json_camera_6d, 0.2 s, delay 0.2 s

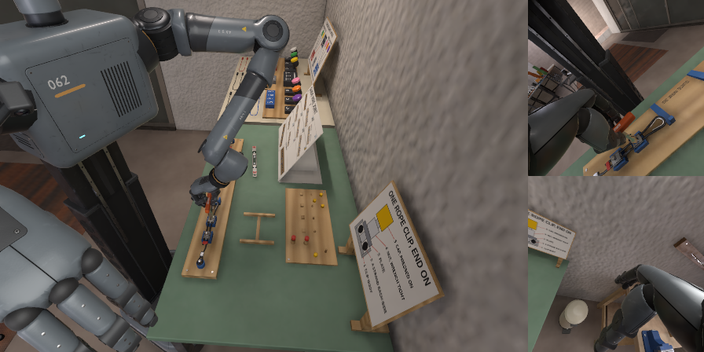R -168 118 254, -2 73 68, 88 33 -34, 96, tips 17 -13 122, 29 106 123, 6 107 125, -18 107 121. L -189 86 875, -1 73 68, 99 12 -12, 11, tips 16 -31 124, 25 -61 126, 6 -57 125, -14 -43 56. Base. Camera 794, 2 -73 -68
{"right": {"position": [-0.168, 0.118, 0.254], "rotation": [0.471, -0.596, 0.650, 0.882, 0.332, -0.336], "gripper": 0.096, "thumb": [0.017, -0.013, 0.122], "index": [0.029, 0.106, 0.123], "middle": [0.006, 0.107, 0.125], "ring": [-0.018, 0.107, 0.121]}, "left": {"position": [-0.189, 0.086, 0.875], "rotation": [0.167, -0.668, 0.725, 0.986, 0.121, -0.116], "gripper": 0.011, "thumb": [0.016, -0.031, 0.124], "index": [0.025, -0.061, 0.126], "middle": [0.006, -0.057, 0.125], "ring": [-0.014, -0.043, 0.056]}, "base": [0.000, 0.000, 0.000]}

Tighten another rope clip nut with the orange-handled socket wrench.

{"right": {"position": [-0.168, 0.118, 0.255], "rotation": [0.472, -0.595, 0.650, 0.882, 0.331, -0.336], "gripper": 0.096, "thumb": [0.017, -0.013, 0.122], "index": [0.029, 0.106, 0.124], "middle": [0.006, 0.107, 0.125], "ring": [-0.018, 0.107, 0.121]}, "left": {"position": [-0.189, 0.086, 0.875], "rotation": [0.104, -0.672, 0.734, 0.995, 0.075, -0.073], "gripper": 0.020, "thumb": [0.016, -0.026, 0.124], "index": [0.025, -0.067, 0.125], "middle": [0.006, -0.065, 0.125], "ring": [-0.014, -0.042, 0.058]}, "base": [0.000, 0.000, 0.000]}
